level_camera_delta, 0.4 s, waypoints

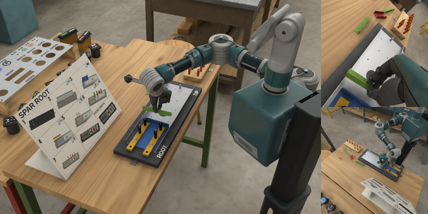R -21 928 1094, -4 99 -10, 33 10 94, 0, tips 15 39 125, 24 52 125, 6 52 126, -10 42 57, -22 41 52. Base. Camera 1013, 0 64 77, 100 0 0

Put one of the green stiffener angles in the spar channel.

R509510495498508500500t501508497i499496499m500497498r500499501l500500500 B500500500
